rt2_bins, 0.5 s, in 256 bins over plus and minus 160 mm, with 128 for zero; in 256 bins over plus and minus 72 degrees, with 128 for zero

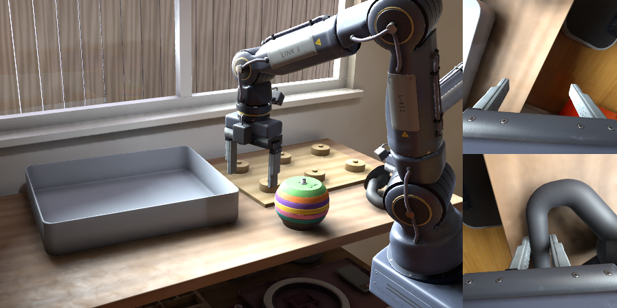R 362 -89 15, 0 0 -100, 100 -2 0, 29. L 317 404 196, 0 0 -100, -94 -34 0, 96. Base. Camera -602 972 629, 82 -46 -34, -49 -87 2

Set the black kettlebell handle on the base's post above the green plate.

0 133 142 152 128 155 111 254 128 128 128 128 128 128 33 128 128 128
